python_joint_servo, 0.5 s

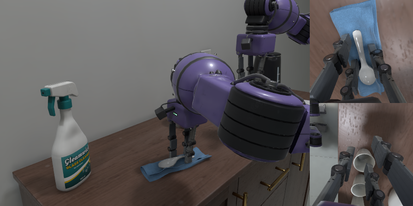R joints 151 50 -70 101 -63 102 6, 500 62 191, 0 0 -100, 99 -11 0, 26. L joints 127 104 -80 115 102 -86 -61, 559 324 28, 6 -1 -100, -98 21 -6, 27. Torso joints 195. Camera 124 871 419, 68 -67 -32, -71 -71 -2
right.servo_j([2.638, 0.866, -1.226, 1.769, -1.094, 1.780, 0.098])
right.gripper.move(0.026)
left.servo_j([2.218, 1.811, -1.393, 2.015, 1.779, -1.501, -1.070])
left.gripper.move(0.027)
torso.move(0.195)

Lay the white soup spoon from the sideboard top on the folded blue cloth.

left.servo_j([2.258, 1.818, -1.340, 1.992, 1.823, -1.589, -1.080])
left.gripper.move(0.028)
